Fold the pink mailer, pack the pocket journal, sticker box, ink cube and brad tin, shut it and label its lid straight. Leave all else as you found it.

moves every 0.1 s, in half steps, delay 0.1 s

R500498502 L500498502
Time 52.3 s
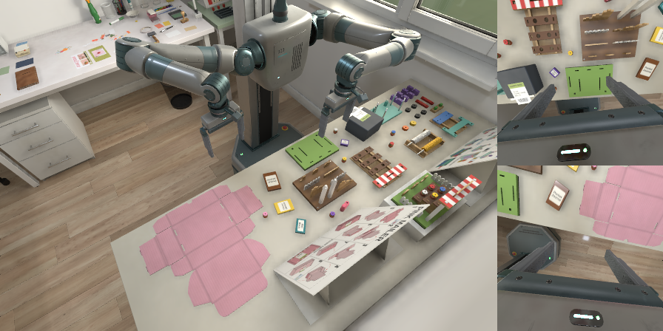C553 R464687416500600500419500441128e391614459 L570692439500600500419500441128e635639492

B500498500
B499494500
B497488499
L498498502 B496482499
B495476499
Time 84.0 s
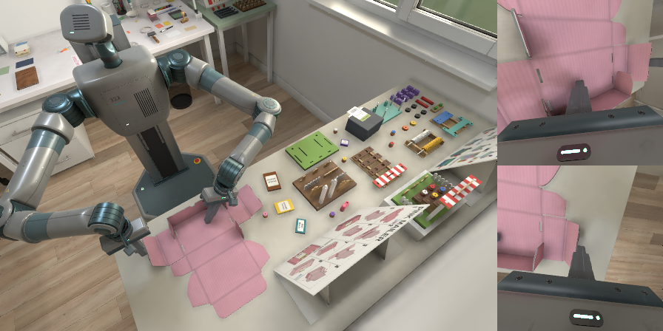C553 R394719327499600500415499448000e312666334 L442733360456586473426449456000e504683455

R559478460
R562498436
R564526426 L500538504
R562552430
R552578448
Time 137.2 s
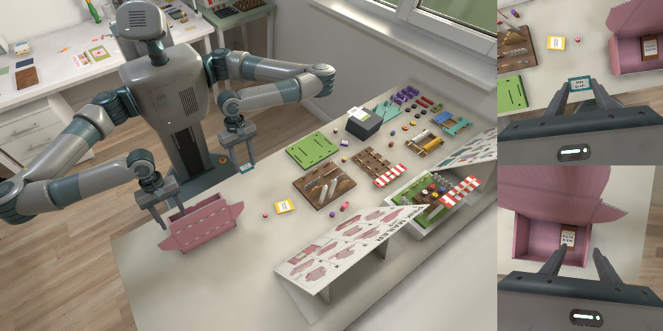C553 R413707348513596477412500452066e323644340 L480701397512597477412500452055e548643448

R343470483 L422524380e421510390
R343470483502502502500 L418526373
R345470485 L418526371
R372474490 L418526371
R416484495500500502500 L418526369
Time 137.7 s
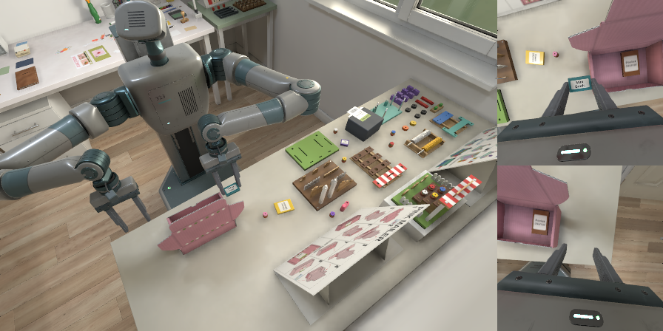C553 R386702344513597478412501452066e297645353 L466705376513597479412501452055e535644431

L426542376
R486496500 L443566392
L463598419
L482624451
L493622476
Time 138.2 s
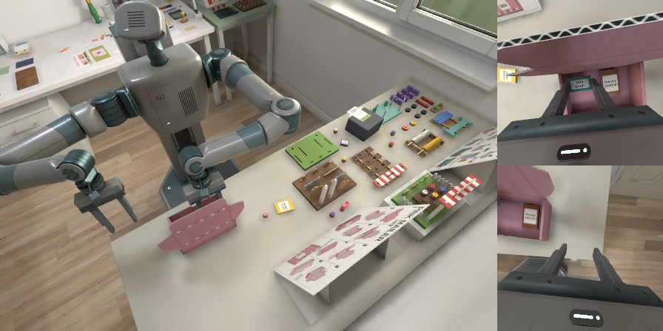C553 R379700343512597478412500452066e287647360 L454717354513597478412501452055e517650416

L500594492
L500556500
hold
hold
hold
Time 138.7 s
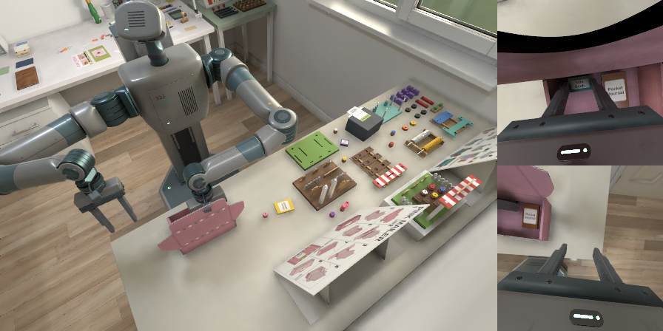C553 R378700343512597478412500452066e287647360 L453732352513597477412500452055e515661414

hold
hold
hold
L502498502
L504498502
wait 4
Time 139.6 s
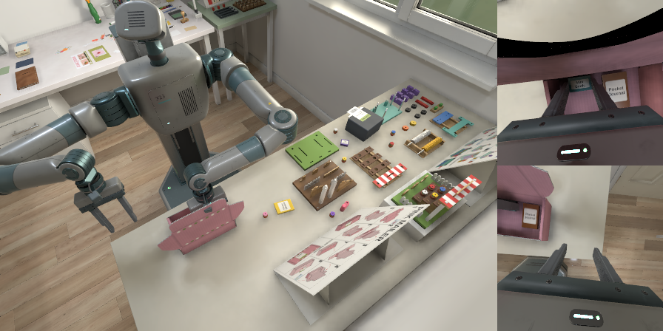C553 R378700343512597478412500452066e287647360 L454732352513597477412500452055e516661415

L500498504500500500514
L500498504500500500509
hold
hold
L500472502
L500426504
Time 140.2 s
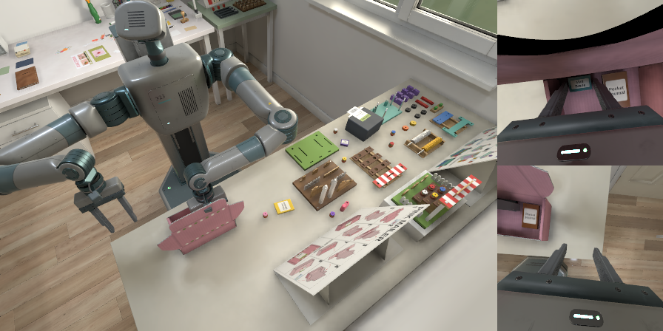C553 R378700343512597478412500452066e287647360 L454732352513597478412500452064e516661415

L502382514
L511358530500498500500
R522498515500502500503 L532366553500494500500
R561500536500504500500 L558386578500488500500
R602500555500506500500 L585416597500484500497
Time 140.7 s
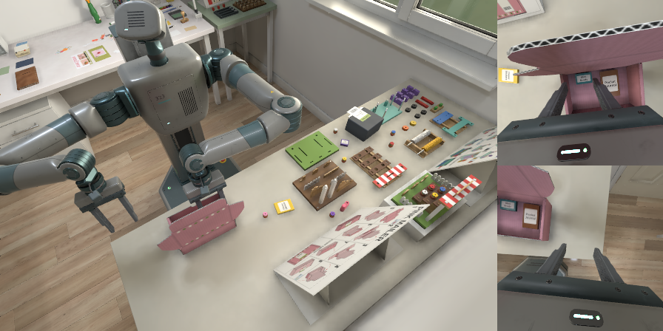C553 R379700344512597478412500453069e287647360 L456711357513596477413500451064e518649416

R626502568500506500500e647462411 L602444611500482500500
R634502574500506500504 L612468619502480500500
R635502578500506500500 L614484622502480500500
R634502576500506500500 L614492622502478500500
R638500572500508500500e696470444 L616498622502478500500
